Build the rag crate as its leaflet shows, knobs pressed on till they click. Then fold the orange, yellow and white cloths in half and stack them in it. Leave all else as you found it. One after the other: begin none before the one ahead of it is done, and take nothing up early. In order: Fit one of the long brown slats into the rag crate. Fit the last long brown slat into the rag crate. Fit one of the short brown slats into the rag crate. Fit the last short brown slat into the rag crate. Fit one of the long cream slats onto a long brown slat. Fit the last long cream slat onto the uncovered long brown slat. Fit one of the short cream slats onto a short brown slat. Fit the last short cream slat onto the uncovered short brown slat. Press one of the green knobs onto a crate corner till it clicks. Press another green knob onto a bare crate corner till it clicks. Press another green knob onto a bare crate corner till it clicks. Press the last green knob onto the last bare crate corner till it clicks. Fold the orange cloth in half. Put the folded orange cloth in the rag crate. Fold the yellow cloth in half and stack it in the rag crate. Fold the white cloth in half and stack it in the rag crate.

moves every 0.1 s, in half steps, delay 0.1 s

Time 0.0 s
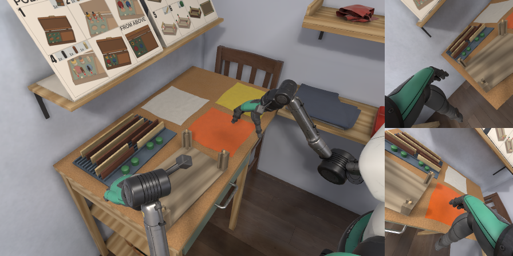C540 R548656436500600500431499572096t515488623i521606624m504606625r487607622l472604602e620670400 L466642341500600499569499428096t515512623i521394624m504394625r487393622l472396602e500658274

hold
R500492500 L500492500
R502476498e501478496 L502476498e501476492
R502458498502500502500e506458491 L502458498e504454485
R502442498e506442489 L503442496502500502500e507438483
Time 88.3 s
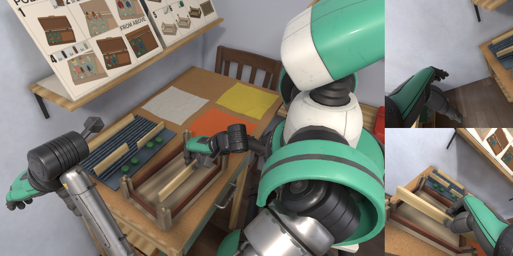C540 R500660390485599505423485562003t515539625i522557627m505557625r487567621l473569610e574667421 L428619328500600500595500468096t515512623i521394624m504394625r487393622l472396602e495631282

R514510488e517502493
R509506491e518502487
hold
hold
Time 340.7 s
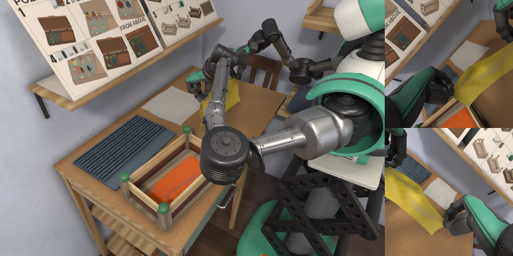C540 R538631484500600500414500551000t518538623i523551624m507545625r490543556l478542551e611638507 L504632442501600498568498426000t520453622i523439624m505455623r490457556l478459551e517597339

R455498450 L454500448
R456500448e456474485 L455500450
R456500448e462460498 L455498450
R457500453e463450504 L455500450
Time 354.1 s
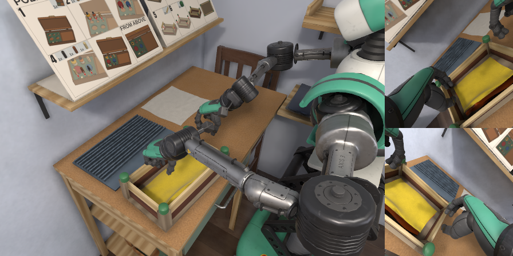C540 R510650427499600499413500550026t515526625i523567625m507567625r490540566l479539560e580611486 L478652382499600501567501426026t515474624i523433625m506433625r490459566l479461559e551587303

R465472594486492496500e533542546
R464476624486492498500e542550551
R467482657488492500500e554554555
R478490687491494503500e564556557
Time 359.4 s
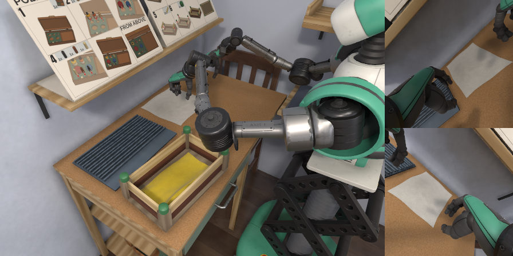C540 R517657530500600500411500545026t515526625i523567625m507567625r490540566l479539560e616644511 L488658485502600498575497434038t514480624i523426625m506426625r490459566l479461559e514621385

R500552500e494560499 L498552500500500500500e503588509
R500544498e494558501 L500544500e501578508
R500538498500500500500e491554503 L502538500e498574510
R500540500e489556502 L502542500e500576510
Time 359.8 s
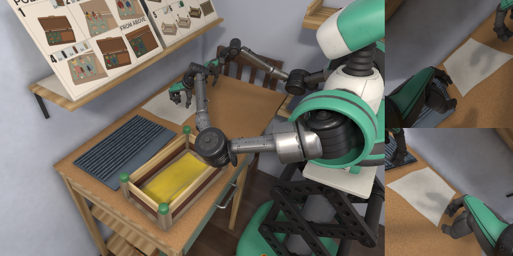C540 R517667530500600500411500545026t515526625i523567625m507567625r490540566l479539560e615656511 L487668485502600498575497434038t514480624i523426625m506426625r490459566l479461559e515639387

R500536500e489556502 L500540500e502578512
R500528500e487556504 L500530498e502576514
R502512498502500500500e488540502 Le505562517
R502498500 L500498498
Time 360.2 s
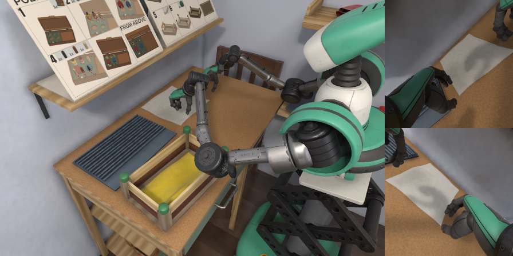C540 R517674530500600500411500545026t515526625i523567625m507567625r490540566l479539560e612667511 L487675485502600498575497434038t514480624i523426625m506426625r490459566l479461559e515654389

L502492500
hold
hold
L498504500t501500500m500501500
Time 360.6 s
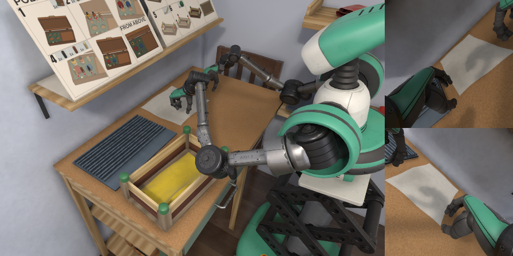C540 R517672530500600501411499545026t515526625i523567625m507567625r490540566l479539560e612667511 L488673485502600498575498434038t514480624i523426625m506426625r490459566l479461559e516654390

R495502503t500494499i500505500m500505500 L496504501i500501500
R491500505 L491502505
R487500508t500495500 L489500508
R484500510 L484500512
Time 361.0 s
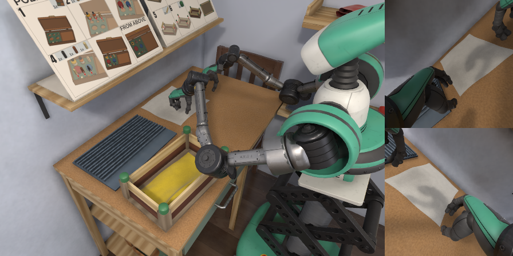C540 R515673531500600501411500545036t515521624i523572625m507572625r490540566l479539560e611666511 L486674486502600498575497434038t515480624i523427625m506427625r490459566l479461559e515654391

R479500515 L477500515
R473500518 L473500518
R468502521 L471500520
R466502525500502502500 L466504521
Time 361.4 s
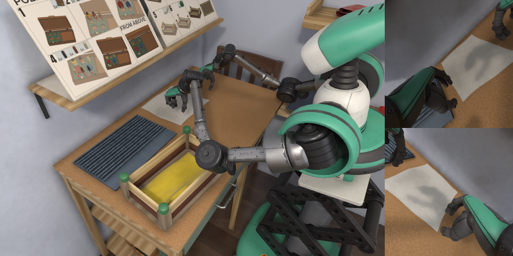C540 R510673534500600500411500545037t515520625i523572625m507572625r490540566l479539560e606663511 L481674489502600498575497434037t515480624i523427625m506427625r490459566l479461559e516652395

R461506526 L462508524502500502500
R459510528 L459512528
R459516528 L459518528
R459520528 L459520526
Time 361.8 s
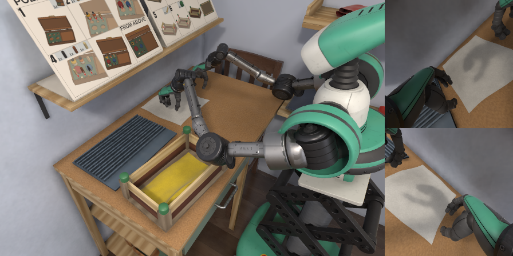C540 R502675540500600500411500546037t515520625i523572625m507572625r490540566l479539560e600658510 L473676495502600498575498434037t515480624i523427625m506427625r490459566l479461559e516648401

R461524526 L461524526
R462526524 L461524528
R464526525 L464526525
R468524521 L468524521
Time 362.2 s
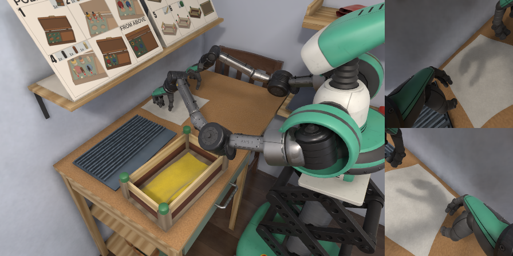C540 R494680545500600500411500546037t515520625i523572625m507572625r490540566l479539560e594653509 L465681500502600498575498434037t515480624i523427625m506427625r490459566l479461559e519644409

R475524518 L475524518
R480524513 L479524515
R484522510 L486522510
R489520506 L489518508
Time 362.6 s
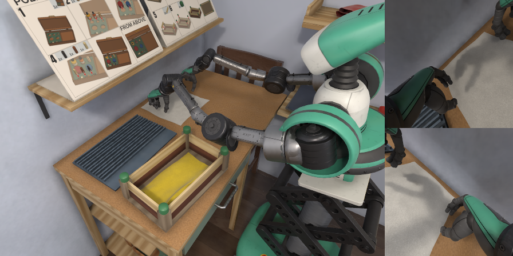C540 R489685548500600500411500546037t515520625i523572625m507572625r490540566l479539560e589648507 L460686503501600498575498434037t515480624i523427625m506427625r490459566l479461559e521641415

R493514505 L491514505
R493510503 L495510505
L498506502
hold
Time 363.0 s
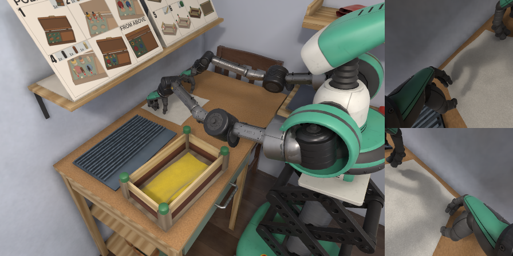C540 R488687549500600500411500546037t515520625i523572625m507572625r490540566l479539560e588647506 L459689504501600499575498434037t515480624i523427625m506427625r490459566l479461559e523639417

hold
hold
R502502500 L500502500
R502504500 L500504500
R500508500 L500506498
